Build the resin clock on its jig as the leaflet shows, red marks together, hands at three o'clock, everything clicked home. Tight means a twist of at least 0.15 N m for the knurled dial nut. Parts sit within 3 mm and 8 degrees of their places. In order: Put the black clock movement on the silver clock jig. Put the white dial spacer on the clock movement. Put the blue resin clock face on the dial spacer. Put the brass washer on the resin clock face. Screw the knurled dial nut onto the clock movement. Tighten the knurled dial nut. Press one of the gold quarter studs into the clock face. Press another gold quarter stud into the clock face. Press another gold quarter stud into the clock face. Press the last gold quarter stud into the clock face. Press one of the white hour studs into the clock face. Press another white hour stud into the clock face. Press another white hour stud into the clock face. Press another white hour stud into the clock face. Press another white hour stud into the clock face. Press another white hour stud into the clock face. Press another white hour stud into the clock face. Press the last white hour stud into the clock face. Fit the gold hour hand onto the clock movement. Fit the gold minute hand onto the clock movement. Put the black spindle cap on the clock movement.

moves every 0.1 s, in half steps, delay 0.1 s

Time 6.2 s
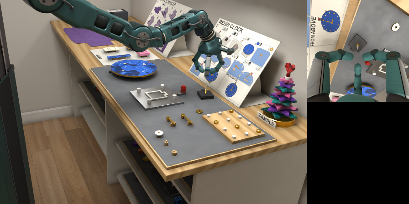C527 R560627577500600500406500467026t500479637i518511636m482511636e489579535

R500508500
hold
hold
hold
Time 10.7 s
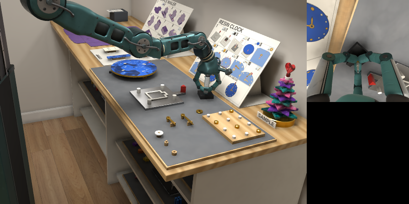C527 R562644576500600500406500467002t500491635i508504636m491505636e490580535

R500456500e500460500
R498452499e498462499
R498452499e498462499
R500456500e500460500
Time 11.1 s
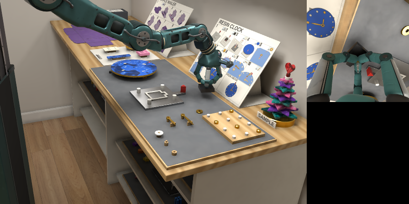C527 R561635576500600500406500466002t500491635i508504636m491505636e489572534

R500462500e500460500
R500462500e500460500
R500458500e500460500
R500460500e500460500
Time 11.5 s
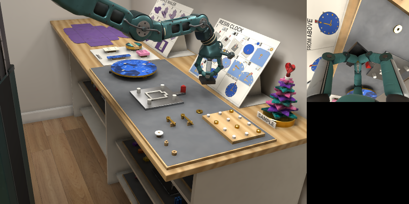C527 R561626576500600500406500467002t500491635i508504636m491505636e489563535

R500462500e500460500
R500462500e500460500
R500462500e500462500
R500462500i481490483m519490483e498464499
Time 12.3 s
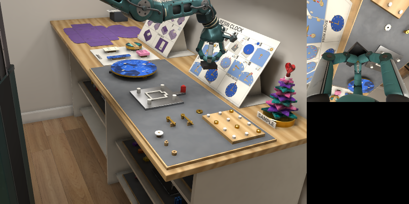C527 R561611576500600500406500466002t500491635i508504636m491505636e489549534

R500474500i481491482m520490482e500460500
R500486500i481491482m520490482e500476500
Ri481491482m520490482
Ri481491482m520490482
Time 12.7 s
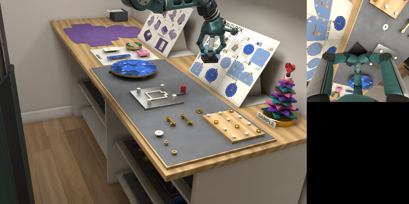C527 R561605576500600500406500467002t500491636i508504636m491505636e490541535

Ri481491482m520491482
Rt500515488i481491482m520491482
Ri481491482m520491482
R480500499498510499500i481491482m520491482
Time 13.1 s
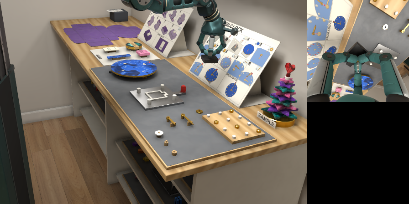C527 R561605576500600500406500467002t500491635i508504636m491505636e490541535

R452500499498526499500i481491483m520491482
R422504498500540500500i481491483m520491482
R403504496500550500500i481491483m520491482
R394508491500558500500i481491483m520491482
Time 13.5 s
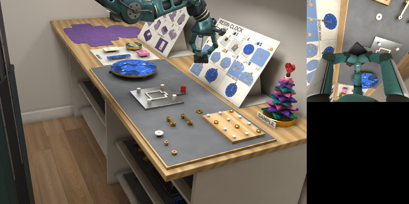C527 R547606575501600500400501492002t500491635i508504636m491505636e477556534

R394512488499560502500i481491483m520491482
R395522484499560502500i481491483m520491482
R399530482499560502500i481491483m520491482
R406542480499562502500i481491483m520491482
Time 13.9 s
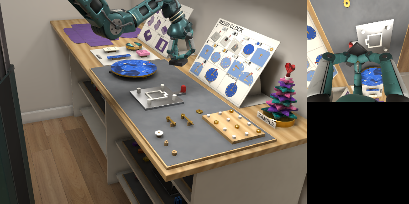C527 R527609573501600500405501531002t500491635i508504636m491505636e466565533

R414556479497562503500i481491483m520491482
R433576481499560504500i481492483m520491482
R457590486500558503500i481492483m520491482
R478586492499546502500i481492483m520491482
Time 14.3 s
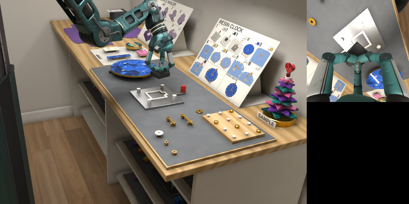C527 R510625568501600500431500573002t500491635i508504636m491505636e456572530

R494570498499530502500i481492483m520491482
R500548500500516500500i481492483m520491482
R500528500i481492483m520492482
R498514499i481492483m520492482
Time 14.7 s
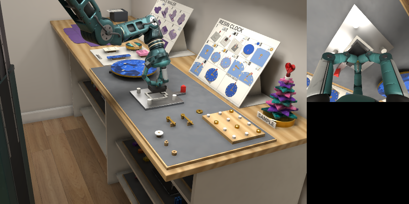C527 R509637568501600500443501582002t500491635i508504636m491505636e457570532

Ri481492483m520492482
R500500500i481492483m520492482
Ri481492483m520492482
Ri481492483m520492482
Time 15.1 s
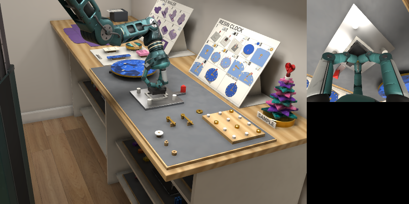C527 R509637568501600500443500582002t500491635i508504636m491505636e457570532

Ri481492483m520492482
Ri481492483m520492482
Ri481492483m520492482
Ri481492483m520492482
R499506502498496493500i480492483m520492482
R497516503494490485500i480492483m520492482
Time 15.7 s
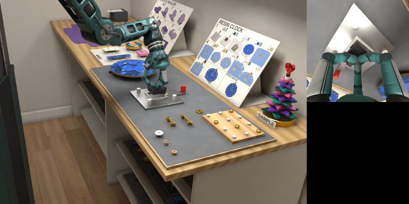C527 R509637568501600500442500582002t500491635i508504636m491505636e457570532

R496518502494490488500i480492483m520492482
R497512500i480492483m520492482
R497506500i480492483m521492482
R496504502i480492483m521492482
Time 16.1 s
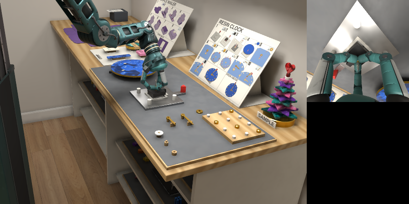C527 R509640568508600497438507578002t500491636i508504636m491505636e455572532

R496504502500500503500i480492483m521492482
R500504500502500507500i480492483m521492482
R503504500505500509500i480492483m521492482
R503504500504500511500i480492483m521492482
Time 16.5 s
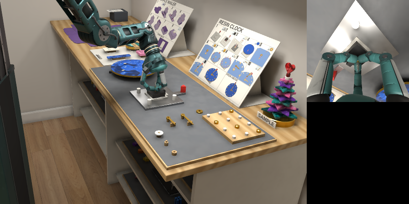C527 R509641568506600498438505578002t500491636i508504636m491505636e455571532

R503504500504500508500i480492483m521492482
R501506498i480492483m521492482
R501506498i480492483m521492482
Ri480492483m521492482
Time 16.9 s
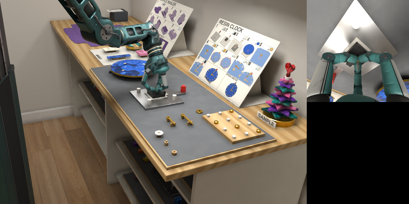C527 R509643568500600500438500578002t500491636i508504636m491505636e457570532

Rt500515487i480492483m521492482
Ri480492483m521492482
Rt500513490i483493486m518492485
Rt500506496i492497495m508497495
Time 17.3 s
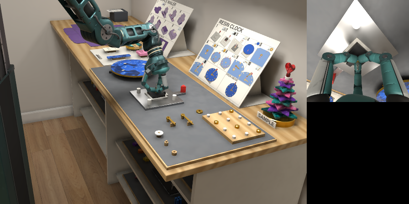C527 R509643568500600500438500579002t500491636i508504636m491505636e457570532

Rt500499500i499500500m500500501
Ri501500500m499501500
Rt500498500i502501500m498501500
Rt500498499i502501499m498501499
Rt500495500i504503500m496502500
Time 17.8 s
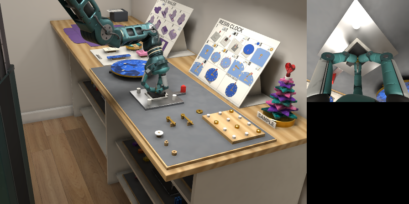C527 R509643568500600500438500579007t500488636i509505636m489506636e457570532

Rt500489500i510505500m492505500
Rt500485502i513508500m488507500
Rt500488502i512507500m489506500
Rt500493501
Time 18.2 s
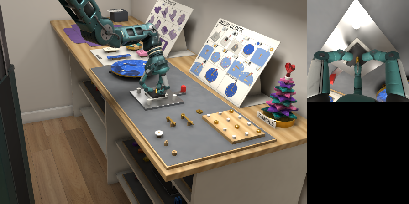C527 R509643568500600500438500579029t500476637i519511636m481511636e457570532

Rt500498499
Rt500499499
hold
hold
R500484500
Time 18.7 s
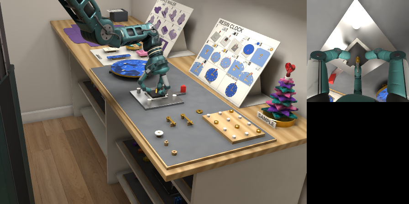C527 R509643568500600500438500579040t500472636i525514636m476514636e457570532

R500464500
R498452499
R498450499
R506454487499504502500
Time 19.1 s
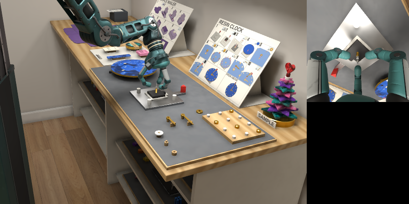C527 R509634568500600501438500579040t500471636i525514636m476514636e456572531

R512460469499508502500
R521472440500514500500
R528486415500518500500
R528494399499520502500
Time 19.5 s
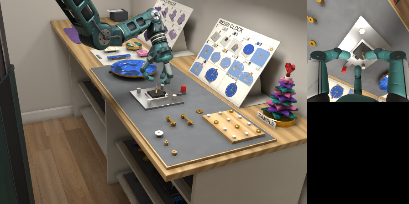C527 R512628559500600500444500583040t500471636i525514636m476514636e457573527

R523498395499522502500
R516500395498522499500
R510502392498522499500
R503502394498522499500
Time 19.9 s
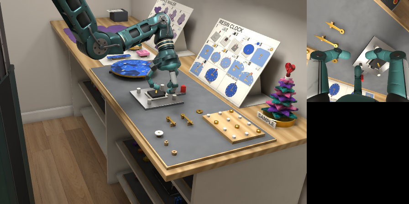C527 R517627537500600500458500591040t500471636i525514636m476514636e456577516

R498500395500522500500
R491502394500524500500
R485504395497524500500
R477514399497524500500
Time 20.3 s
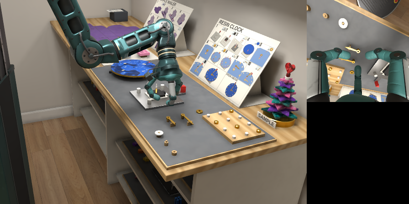C527 R516628514500600501475499597040t500471636i525514636m476514636e452581506

R473526406498524499500
R477540433500520500500
R485550462499514502500
R494544485497508500500
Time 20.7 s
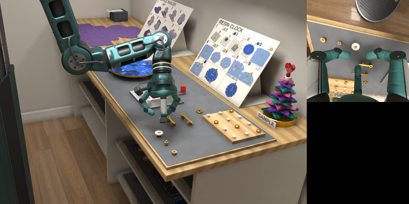C527 R511634497500600501490499599040t500471636i525514636m476514636e446583499

R500530497
R502516501
R500506500
hold
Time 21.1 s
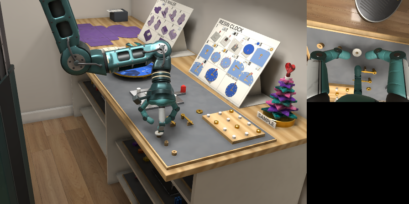C527 R511640496500600500492500600040t500471636i525514636m476514636e445583499

hold
hold
R500514500
R500530500
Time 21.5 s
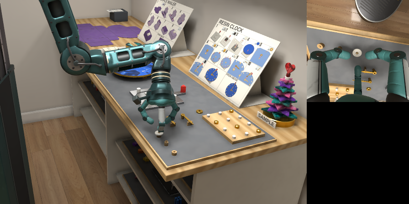C527 R511641495500600500492500600040t500471636i525514636m476514636e445583499

R500536500
R500532500
R500518500
R500506500
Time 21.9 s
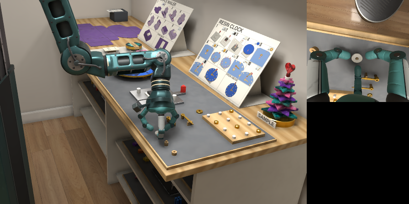C527 R511647495500600499492501600040t500471636i525514636m476514636e445583499

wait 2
Rt500504500i498499500m502499500
Rt500506500i496497500m504497500
hold
Rt500504500i496497500m504497500
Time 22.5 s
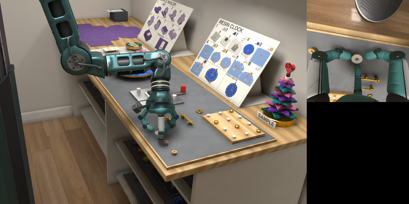C527 R511647495500600500492500600036t500475636i523513636m477513636e445583499

Ri496497500m504497500
Rt500502500i496497500m504497500
Rt500503500i496497500m504497500
Rt500504500i496497500m504497500
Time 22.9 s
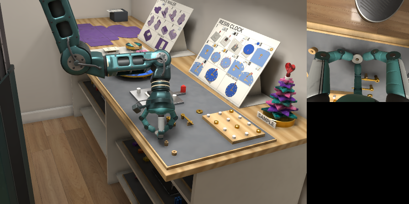C527 R511647495500600500492500600025t500479636i518510637m482510637e445583499

Rt500501500i498499500m502499500
Rt500501498i497498497m503498497
R500498500t500502497i495497496m505497496
R500478500500498500500t500502498i496498497
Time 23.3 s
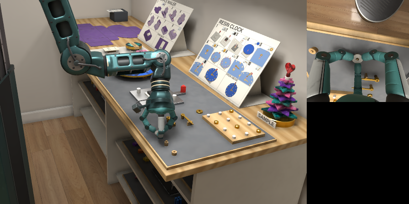C527 R511647495500600500492500600022t500480637i516509637m484509637e445583499

R503452505500492500500
R510430526500484500500t500503499i495497497
R518422551500476500500t500504498i494497496m506497496
R523434576500472500500i494496496m506496496
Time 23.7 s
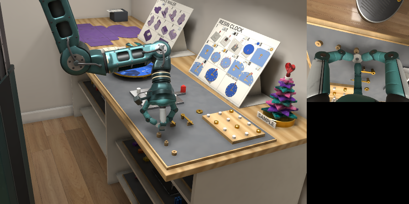C527 R512636499500600500484500599021t500480636i516509636m484509636e446583500

R525452595502472501500t500505497i493496495m507496495
R521468605502472501500i492495495m508495495
R516478611502472501500t500506497
R506488613500472500500
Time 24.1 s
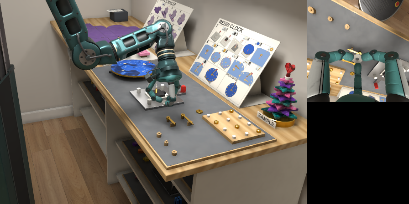C527 R516627516500600500466500594021t500480636i516509636m484509636e451581506

R499492612500474500500
R492496612503474500500
R486498612503474500500
R479500612502474501500
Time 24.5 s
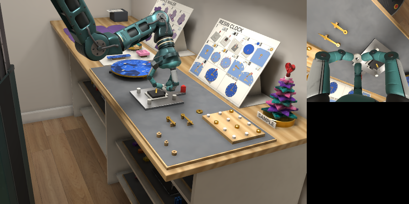C527 R516625541500600499448500585021t500480636i516509636m484509636e455577517

R471502608502476501500
R470510591501478498500
R473518571501482498500
R484522541502490501500
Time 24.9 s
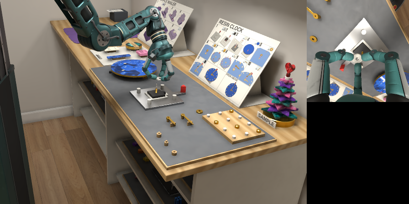C527 R511626563500600499434501575021t500480636i516509636m484509636e455573527

R496520515
R500512500
hold
hold
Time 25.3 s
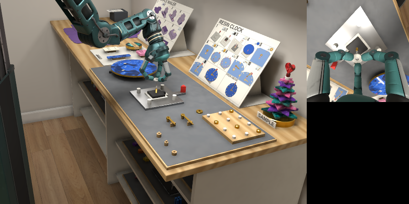C527 R509630568500600500430500572021t500480636i516509636m484509636e455572530

hold
R500500500
hold
hold
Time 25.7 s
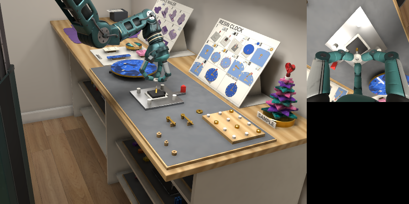C527 R509630568500600500430500572021t500480636i516509636m484509636e455572530

R501512498
R501526498
R500532500
R500532503
